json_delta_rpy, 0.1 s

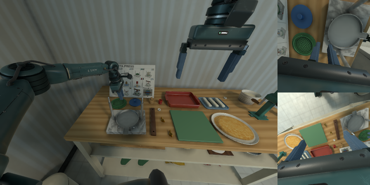R 399 -123 1281, 0 0 -100, 0 100 0, 110. L 587 209 1022, 8 -14 -99, -99 -7 -7, 22. Base. Head 10 34. Camera 117 14 1394, 81 14 -57, 17 -99 0

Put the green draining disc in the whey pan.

{"left": {"position": {"x": 10.6, "y": 15.6, "z": -10.2}, "rotation": {"roll": -1.9, "pitch": 0.6, "yaw": 6.0}}}
